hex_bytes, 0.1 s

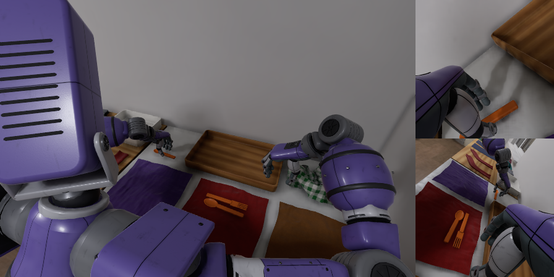R 197 494 443, 0 100 0, -83 0 56, 45, tips 15 17 124, 21 76 126, 4 77 125, -12 77 122. L -218 658 765, 1 100 3, -47 3 -88, 30, tips 15 -24 125, 21 -69 125, 4 -69 126, -12 -70 121. Base. Camera 1468, -2 61 79, 100 3 0

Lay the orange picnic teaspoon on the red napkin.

8008008008008008008748008008008008008008008008008008008007FE801810800800800B02800800800800800800800800800800800800800800800
